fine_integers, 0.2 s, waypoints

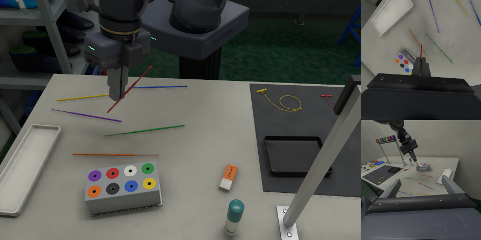R 435 -21 218, 35 92 -18, 93 -37 -8, 110. L 514 311 162, 24 -2 -97, -97 2 -24, 3. Camera 759 691 547, -51 -45 -73, -65 76 -1
43544,-2086,21762,-16532,-10464,-13056,11000,51414,31085,16189,-20852,21236,-2758,274

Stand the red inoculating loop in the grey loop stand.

43500,-2056,21778,-16519,-10471,-13063,11000,53423,32435,16640,-19345,21691,-1058,459
